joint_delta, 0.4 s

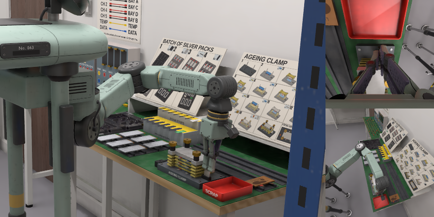R joints -32 104 81 116 71 96 5, 589 -187 870, -5 6 -100, -100 1 5, 2. Torso joints 584. Base. Camera -547 -1298 1424, 63 74 -23, 77 -64 4

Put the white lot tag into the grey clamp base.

R467490489545530465488498 B500500500
